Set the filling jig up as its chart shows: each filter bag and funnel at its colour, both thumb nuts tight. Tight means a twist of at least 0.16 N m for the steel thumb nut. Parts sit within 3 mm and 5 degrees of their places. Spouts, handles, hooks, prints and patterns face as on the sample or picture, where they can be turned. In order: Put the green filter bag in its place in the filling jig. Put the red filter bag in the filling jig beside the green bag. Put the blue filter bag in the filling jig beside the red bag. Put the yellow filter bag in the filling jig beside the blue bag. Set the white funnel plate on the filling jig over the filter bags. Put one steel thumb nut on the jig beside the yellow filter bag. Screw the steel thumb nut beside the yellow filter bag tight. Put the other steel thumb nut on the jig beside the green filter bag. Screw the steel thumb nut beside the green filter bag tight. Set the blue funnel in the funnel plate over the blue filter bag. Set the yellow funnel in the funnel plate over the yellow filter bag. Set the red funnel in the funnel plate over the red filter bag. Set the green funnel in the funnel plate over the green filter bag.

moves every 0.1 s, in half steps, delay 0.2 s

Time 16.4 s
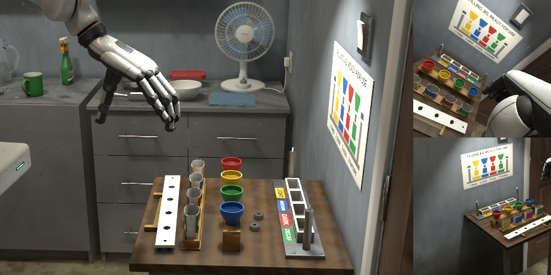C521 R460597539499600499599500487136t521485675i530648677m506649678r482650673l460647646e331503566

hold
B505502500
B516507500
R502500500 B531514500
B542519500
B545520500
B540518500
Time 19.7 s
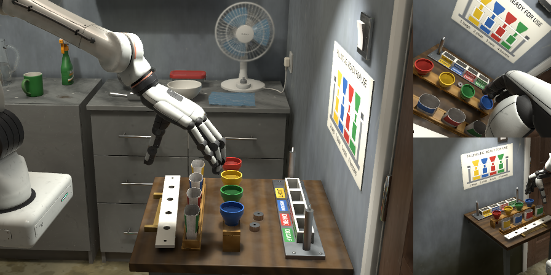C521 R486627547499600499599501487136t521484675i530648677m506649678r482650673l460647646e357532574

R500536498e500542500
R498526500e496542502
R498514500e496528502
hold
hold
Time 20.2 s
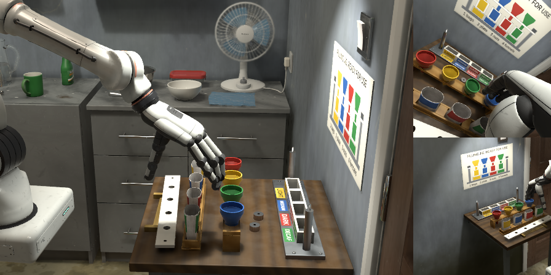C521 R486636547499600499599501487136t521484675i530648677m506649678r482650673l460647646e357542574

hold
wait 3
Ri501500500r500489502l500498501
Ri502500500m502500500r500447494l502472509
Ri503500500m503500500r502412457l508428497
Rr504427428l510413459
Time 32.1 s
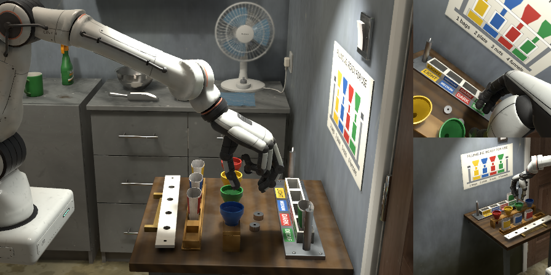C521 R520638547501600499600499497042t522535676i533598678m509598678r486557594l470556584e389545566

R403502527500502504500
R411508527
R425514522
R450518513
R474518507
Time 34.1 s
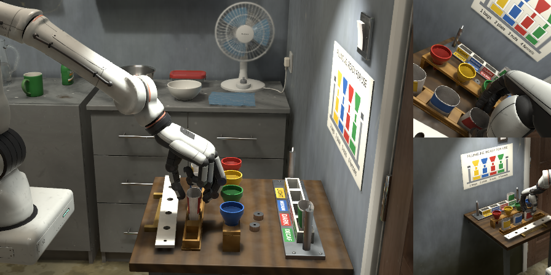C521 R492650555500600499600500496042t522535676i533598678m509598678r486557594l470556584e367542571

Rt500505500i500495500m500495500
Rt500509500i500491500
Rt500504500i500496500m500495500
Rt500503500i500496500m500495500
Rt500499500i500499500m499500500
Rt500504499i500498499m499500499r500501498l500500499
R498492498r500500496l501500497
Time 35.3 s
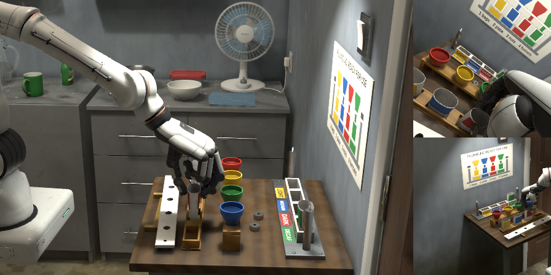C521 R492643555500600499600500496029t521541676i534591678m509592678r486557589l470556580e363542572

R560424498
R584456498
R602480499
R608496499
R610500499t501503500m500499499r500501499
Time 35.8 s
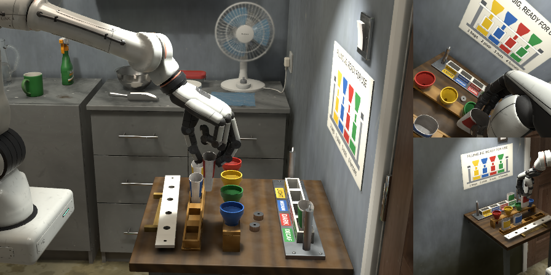C521 R507625554499600499600501496029t521541676i534591678m509592678r486558587l469557578e376542569

R608500499
R608500501i500498499
R608500499m500498500
R608504499
R604512499
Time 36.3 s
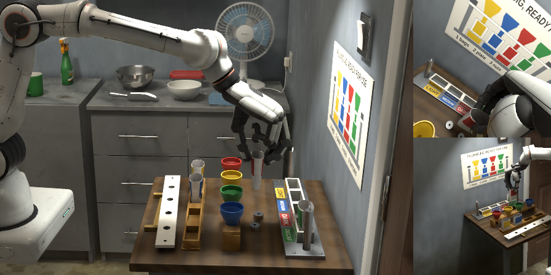C521 R537625554498600499600502496027t522542676i534590678m509591677r486558586l469557578e405551566

R584532500
R554562498
R526568499
R508552500
R498526500
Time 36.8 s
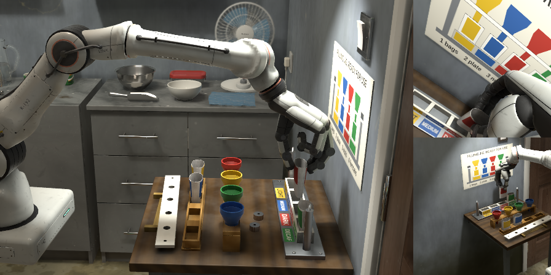C521 R559636554498600499600502496026t522542676i534590678m509590678r486558586l469557578e424564564

R496510500t500503499
R498502500
hold
hold
R496500500
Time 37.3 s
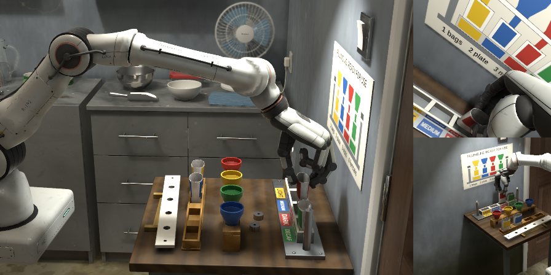C521 R559640554500600499600500496026t522543676i534590677m509590678r486558586l469557578e423563564

R496504498t500501500
R496510498
R498514498
R498524500500498500500
R498532500
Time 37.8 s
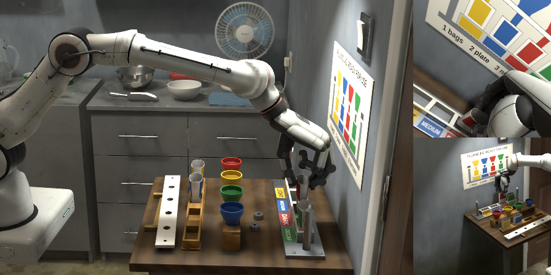C521 R558642554500600499600500496026t522543676i534590677m509590678r486558586l469557578e423563564

R498530500
R498522500
R498512500500500500500
hold
hold
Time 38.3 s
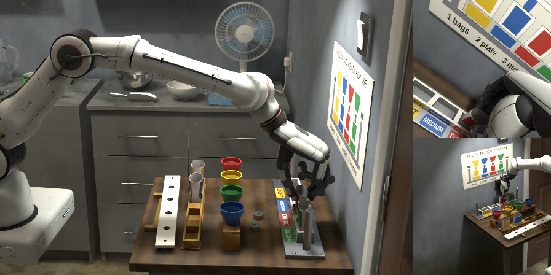C521 R558649554499600499600500497026t522543676i534589677m509590678r486558586l469557578e424564564

Rt499502500m500499499
hold
hold
hold
Rt500502499i500499500
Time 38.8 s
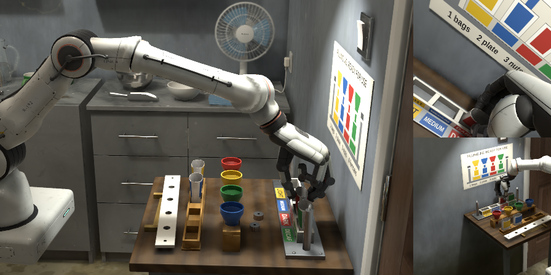C521 R558649554499600499600501497025t521543676i534589677m509590677r486558586l469557578e425564564

hold
hold
R498494500500502502500
R498494500502502504500
R498498500502500504500t501501500
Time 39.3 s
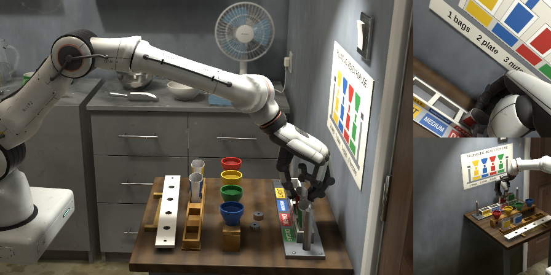C521 R558649554499600499600501497025t521544676i534589678m509590677r486558586l469557578e425564564

R498502500
hold
R498498500500502500500t500502500
hold
hold
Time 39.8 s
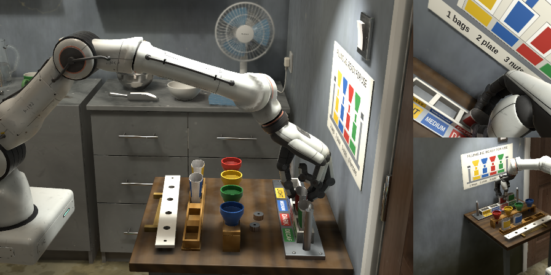C521 R558649554497600500600503496025t522544676i534589678m509590677r486558586l469557578e426565564

Rt500501500
hold
Rt500499500i500501500m500501500
Rt500498500i500502500m500502500
Rt500498500i500503500m500503500
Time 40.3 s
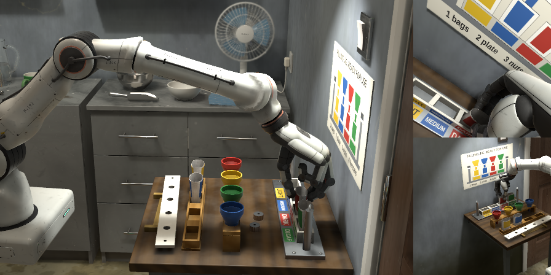C521 R558649554497600500600503496026t522543676i534590678m509590677r486558586l469557578e426565564

Rt500497500i500503500m500503500
Rt500494500i500506500m500506500r500499503l500499502
Rt500494500m500505501r500498504l501499503
Ri500504500r500498504l501498504
Rt500498500r500500503l500500502
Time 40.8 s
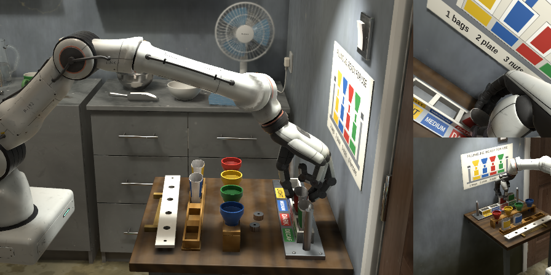C521 R558649554497600500600503496040t521536677i534597678m509597677r486557590l470556581e426565564

Rr500500503l500500503
R498486498
R496472500r500500502
R484452504
R466442511
R439456520
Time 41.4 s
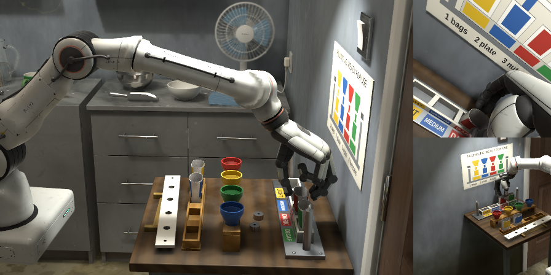C521 R557644554497600500600503495041t521535676i534598678m509598678r486557594l470556584e424564564

R415482529
R403496533500498500500
R401498533
R401500533500500500500
R401500533
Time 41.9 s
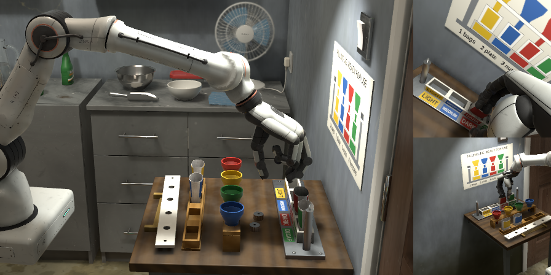C521 R536638562499600500600501496041t521535676i534598678m509598678r486557594l470556584e403550568

R401498533
R403500533500500502500
R405500533
R403502533500498502500
R409506531
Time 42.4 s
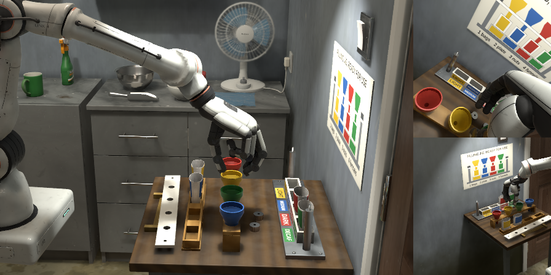C521 R513638570500600499600500496041t521535676i534598678m509598678r486557594l470556584e378543571

R421514526
R450518517500500502500
R474520509
R490514502
hold
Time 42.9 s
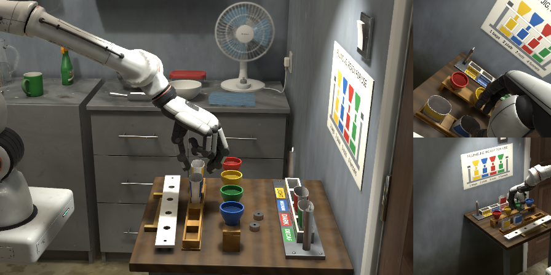C521 R493641577501600499600499496041t521535676i534598678m509598678r486557594l470556584e362542571

hold
hold
hold
hold
R500500498
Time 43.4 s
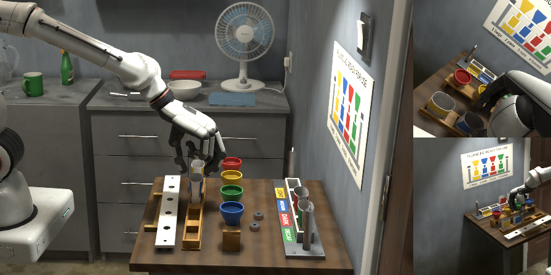C521 R493643577500600499600500496041t521535676i534598678m509598678r486557594l470556584e362542571

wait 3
R500506500
R500514500
R498524500
R498530500
R500526500
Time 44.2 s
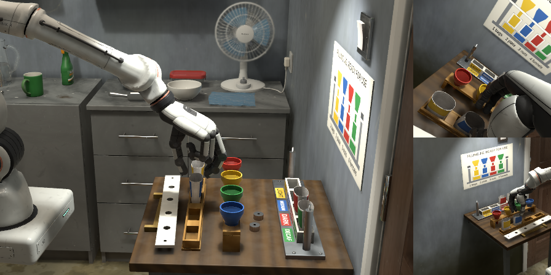C521 R493646577500600499600500496041t521535676i534598678m509598678r486557594l470556584e364542571

R500518500
hold
R498502498
hold
hold
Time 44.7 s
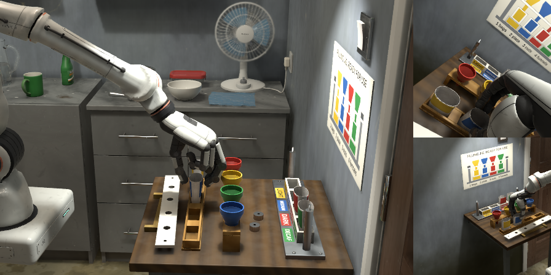C521 R493650577500600499600500496041t521535676i534598678m509598678r486557594l470556584e366542571

Rt500503500i500499500m500497500
Rt500505500i500493500m500495500
Ri500491500m500495500
Rt500504500i500496500m500495500
Rt500499500i500501500m500499500
Rt500503499i499500500m500499499r500501498l501500499
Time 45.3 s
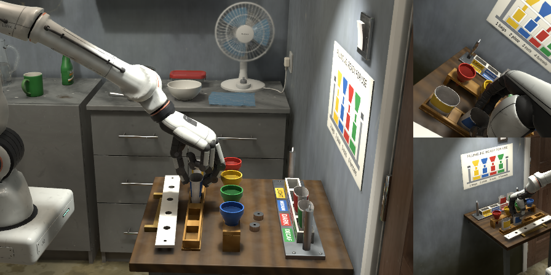C521 R493650577500600499600500496032t521539677i534591678m509593678r486557594l470556584e366542571

R498498500m500500499r500501496l501501497
R498486500t500504500i500498500m500499500r500500496l501500496
R500468500m500498500r500500496l500500496
R500440498t500502500r499501497l500501497
R504418498t500503499i500497499m500497499r499501497
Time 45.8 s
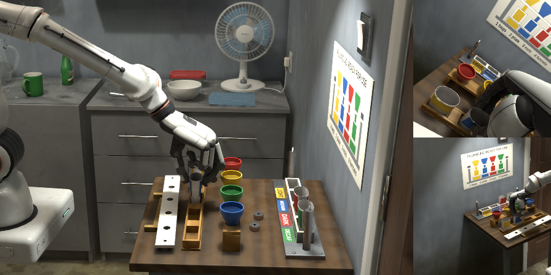C521 R493648577500600499600500496031t521540677i534592678m509592678r486557590l470556581e365542571

R520408497t500504499
R544412497r500501499
R574436494
R596468493
R608490493
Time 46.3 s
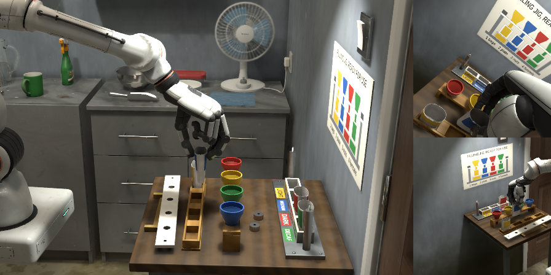C521 R502626576500600499600500496028t521541676i534590677m509591677r486558587l470557578e367542571

R608498491
R606500491
R608500491
R608500491
R608500491
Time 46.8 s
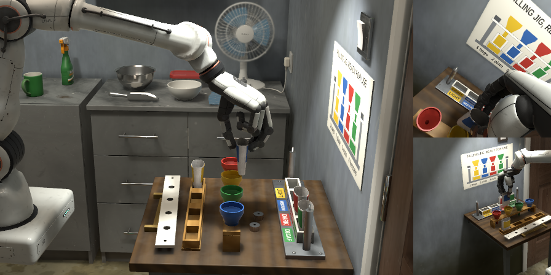C521 R529625575498600499600502496027t521542676i534590677m509590677r486558586l470557578e396547571

R604506493
R598520493502502498500
R568548494
R540570495500500496500
R516560498
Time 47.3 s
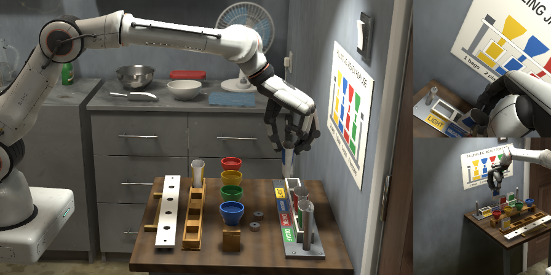C521 R558630573497600500600503496027t521542676i534590677m509590677r486558586l470557578e422562571

R502538498t501502500i499499500m500499500
R496516500
hold
R498498498i500498500
Rt500502499m500498500
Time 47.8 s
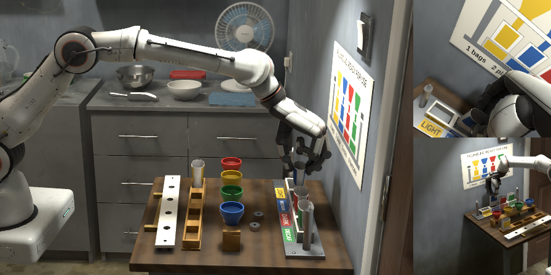C521 R560640573499600500600501496026t522542677i533590678m509590677r486558586l470557578e424563571

hold
R498498500
Rt500503500
hold
hold
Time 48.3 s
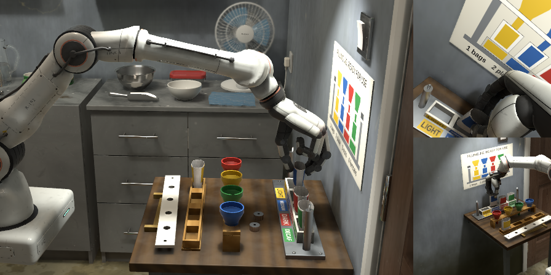C521 R560640573499600500600501496025t522543676i533589678m509589678r486558586l470557578e424563571

hold
R496500498
R496502498i500497499
R496508498
R498514498
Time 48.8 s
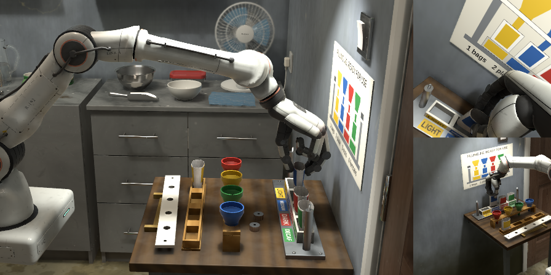C521 R560641573499600500600501496024t522543677i534588678m509589678r486558586l470557578e424563571

R498524498
R498532500
R498532500
R498524500
hold
